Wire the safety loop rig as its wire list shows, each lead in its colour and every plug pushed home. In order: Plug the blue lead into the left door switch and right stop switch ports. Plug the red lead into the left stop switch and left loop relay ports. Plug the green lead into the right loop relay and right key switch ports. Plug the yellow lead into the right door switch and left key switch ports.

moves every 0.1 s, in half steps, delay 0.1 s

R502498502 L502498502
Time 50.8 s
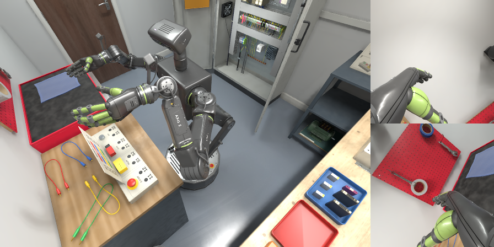C551 R355622433473497404404514526096t515488623i521606624m504606625r487607622l472604602e390673527 L426585336401500515515512598096t515512623i521394624m504394625r487393622l472396602e499649314

Lm500502500
Li498500500m500519499r500511501l500502501
L504498499i496500500m500544485r500542494l502524507
Li495500500m502555462r502564467l506554496
Lm502542456r503552448l507561468
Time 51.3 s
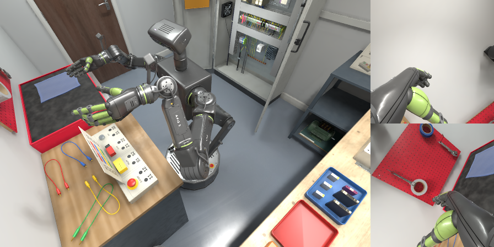C551 R355622433473497404404514526096t515488623i521606624m504606625r487607622l472604602e390673527 L426585336401500515515512598086t515512623i518395624m504427618r487422620l473410608e499649314

Li498500500m502518468r502524456l504538454
Ll502512463
Lm500501494r500500495l500500483
Lm500500496r500499495l501500494
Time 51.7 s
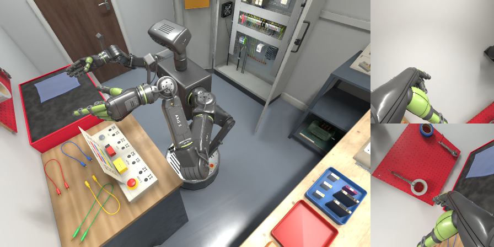C551 R355622433473497404404514526096t515488623i521606624m504606625r487607622l472604602e390673527 L426585336401500515515512598072t515512623i516395624m506456578r490460570l478461563e499649314

Rm500498500 Lr500499496
Ri498500500m500481499r500489501l500498501
Ri496500500m500456485r500458494l502476507
Ri495500500m502445462r502436467l506446496
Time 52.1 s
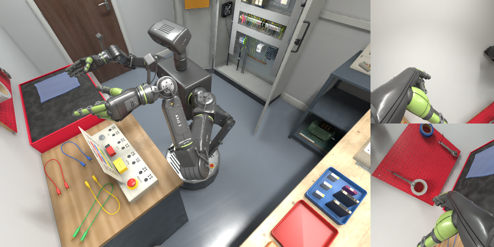C551 R355622433473497404404514526096t515488623i520606624m504594625r487600622l472602603e390673527 L426585336401500515515512598072t515512623i516395624m506456575r490460567l479461559e499649314

Rm502458456r503449447l507439468
Ri498500500m502482468r502476456l505460455
Rl501489465 L502498502
Rm500499494l500501483
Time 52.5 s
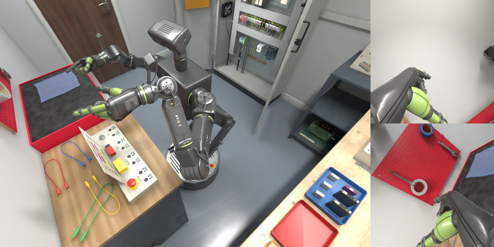C551 R355622433473497404404514526072t515488623i516604624m506544580r490540572l479537571e390673527 L426585336401500515515512598072t515512623i516395624m506456575r490460567l479461559e499649314

Rm500500496r500500498l500501494
R502492500r500501496l501500496 L502494502
R504480499e500482498 L502480502e500484500
R502464500r500500498e502466500 L504464499e502466500
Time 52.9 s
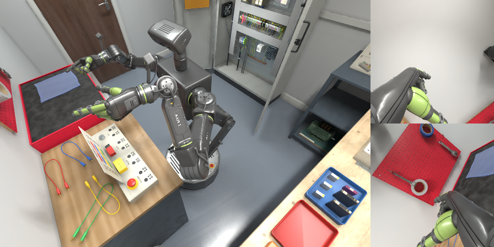C551 R355621433473497404404514526072t515488623i516605624m506544575r490540568l479539560e389672527 L426585336401500515515512598072t515512623i516395624m506456575r490460567l479461559e499649314

R502450502r500500499e502454502 L504452499e502454500
R502446500e498448498 L502446500e498448500
R504440499e493444497 L502440502e494444501
R504448501e498450498 L504448501e498450500
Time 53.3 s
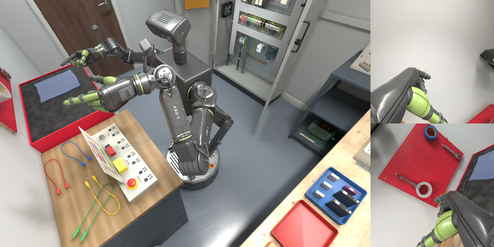C551 R355611433473497404404514526072t515488623i516605624m506544575r490540566l479539559e389663527 L426574336401500515515512598072t515512623i516395624m506456575r490460567l479461559e498639314

R502454502e500456502 L504454501e500456500
R502458502e502460502 L504458501e502460500
R502466502e505468503 L502468502e506468499
R504482501e505482503 L502484502e506484497
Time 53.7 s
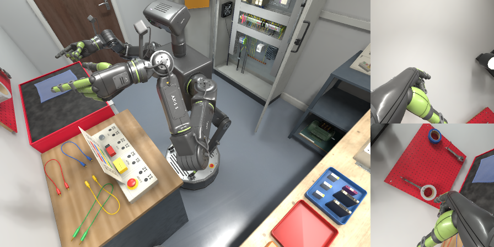C551 R355601433473497404404514526072t515488623i516605624m506544575r490540566l479539559e389653527 L426564336401500515515512598072t515512623i516395624m506456575r490460567l479461559e498629314

hold
hold
hold
hold
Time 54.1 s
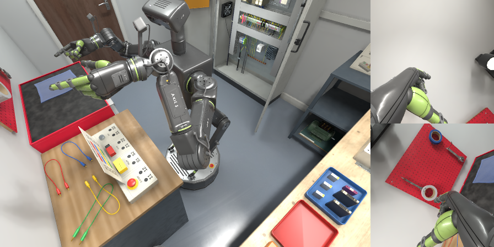C551 R355600433473497404404514526072t515488623i516605624m506544575r490540566l479539559e390650527 L426563336401500515515512598072t515512623i516395624m506456575r490460567l479461559e499627314

hold
R502498500
R505498495500498498500
R508500490497494496500
R514502485497490494500e500498500
R517502481496486491500e498496502
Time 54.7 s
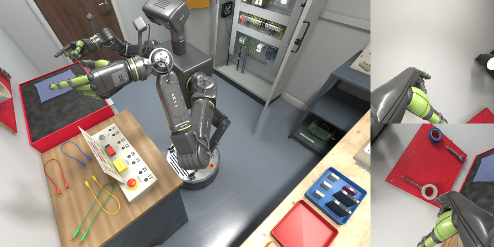C551 R356600432475497403404516524072t515488623i516605624m506544575r490540566l479539559e389651527 L426563336401500515515512598072t515512623i516395624m506456575r490460567l479461559e499627314

R522502476496482489500e498492498
R527504471493478485500e495498497
R531504468493474481500e495496497
R537504467492472479500e495494497
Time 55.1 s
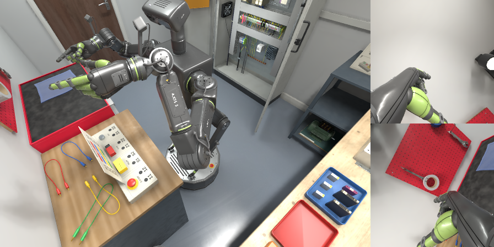C551 R360602427487495401404525511072t515488623i516605624m506544575r490540566l479539559e389650526 L426563336401500515515512598072t515512623i516395624m506456575r490460567l479461559e499627314

R541500466489470475500e495492497
R547500465489468472500e495490497
R551496466488466468500e493490495
R553490468485466464500e493490495
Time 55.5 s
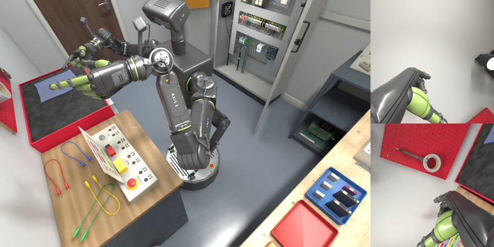C551 R369602419508488401410542487072t515488623i516605624m506544575r490540566l479539559e388648526 L426563336401500515515512598072t515512623i516395624m506456575r490460567l479461559e499627314

R554486472485464460500e493490495
R555480476482464457500e495486497
R553474480481464451500e493490495
R550466485480464447500e493488493
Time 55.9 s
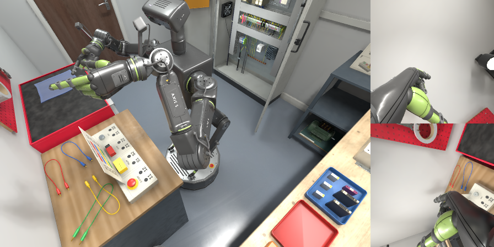C551 R381599412527470408433563460072t515488623i516605624m506544575r490540566l479539559e386645525 L426563336401500515515512598072t515512623i516395624m506456575r490460567l479461559e499627314

R543460490481466442500e493486493
R533452494481468438500e493484495
R526448497480468435500e493486493
R512446500479472431500e495484493
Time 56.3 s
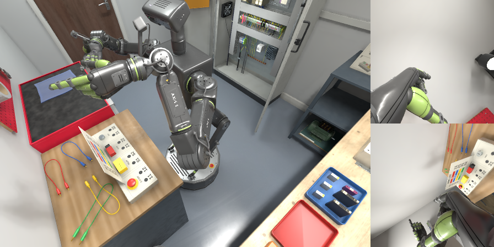C551 R390590410529444422477575438072t515488623i516605624m506544575r490540566l479539559e385642523 L426563336401500515515512598072t515512623i516395624m506456575r490460567l479461559e499627314

R498440502481474426500e493484493
R483430505477476419500e490488488
R465416510469476406500e486494480
R446408514462474393500e483496473
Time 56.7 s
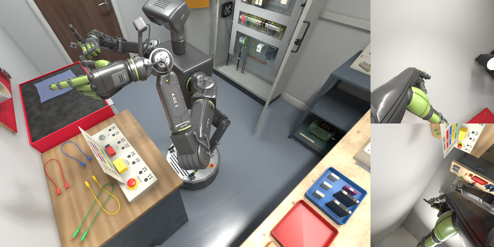C551 R388576411505422437531561427072t515488623i516605624m506544575r490540566l479539559e383639522 L426563336401500515515512598072t515512623i516395624m506456575r490460567l479461559e499627314

R429416513463472383500
R416436507464472380500
R411462502468472380500
R411488492472472381500
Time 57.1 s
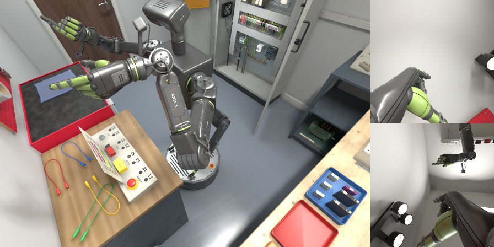C551 R370559414447428455570493429072t515488623i516605624m506544575r490540566l479539559e379636516 L426563336401500515515512598072t515512623i516395624m506456575r490460567l479461559e499627314

R416512483475474383500
R426536475479478384500
R441554468486482387500
R461568464490484390500e488480466
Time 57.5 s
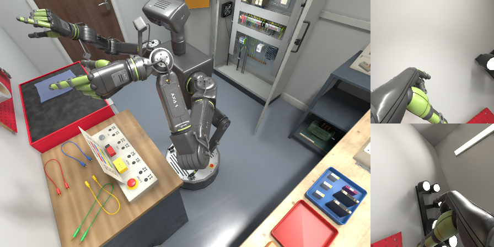C551 R350564411415484450543426449072t515488623i516605624m506544575r490540566l479539559e376634508 L426563336401500515515512598072t515512623i516395624m506456575r490460567l479461559e499627314

R481578463495488395500e490478467 Le502500502
R496584468500494400500e488478468
R507588472510498407500e492476467 Le502502500
R515582483515502416500e495470470
